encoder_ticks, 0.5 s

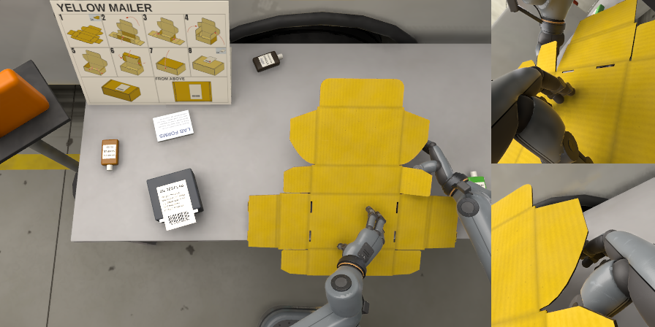R joints 28 25 -23 69 75 -27 31, 715 -125 58, 19 88 -44, 97 -24 -7, 96, tips 17 -13 122, 29 106 123, 6 107 125, -18 107 121. L joints 11 29 -58 104 -19 -39 30, 503 -17 24, 45 1 -89, -63 72 -31, 96, tips 16 13 122, 29 -106 123, 6 -108 124, -18 -106 121. Torso joints 678. Base. Camera 423 293 1014, 25 0 -97, 4 -100 1
2363,2335,1783,2833,2898,1739,2404,96,17,-13,122,29,106,123,6,107,125,-18,107,121,2173,2374,1391,3235,1835,1600,2392,96,16,13,122,29,-106,123,6,-108,124,-18,-106,121,678,0,0,2048

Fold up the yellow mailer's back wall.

2361,2328,1770,2847,2860,1757,2418,96,19,-14,121,29,106,124,6,107,125,-18,107,121,2314,2408,1373,3234,2206,1477,2330,96,19,11,123,29,-106,123,6,-106,125,-18,-107,121,677,0,0,2048
